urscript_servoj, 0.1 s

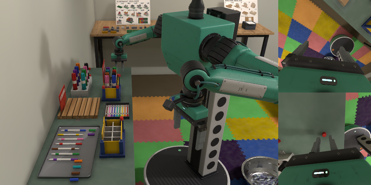R joints 113 130 -128 117 -112 79 -72, 209 -623 55, 0 0 -100, -92 40 0, 30. L joints 132 88 -119 113 96 -101 25, 436 515 321, 0 0 -100, 0 -100 0, 110. Torso joints 657. Base. Camera 879 1067 850, -39 -79 -48, -90 44 0
servoj([1.9687, 2.2658, -2.2347, 2.0443, -1.9626, 1.3859, -1.2579]) # right
rq_move(185) # right
servoj([2.3012, 1.5434, -2.0816, 1.9713, 1.6761, -1.7654, 0.4322]) # left
rq_move(0) # left
set_torso([0.657])
set_base([0.000, 0.000, 0.0000])

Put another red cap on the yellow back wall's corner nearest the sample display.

servoj([1.9795, 2.2639, -2.2672, 2.0309, -1.9786, 1.3609, -1.2575]) # right
servoj([2.3005, 1.5441, -2.0823, 1.9718, 1.6752, -1.7642, 0.4322]) # left
set_base([0.000, 0.000, 0.0004])
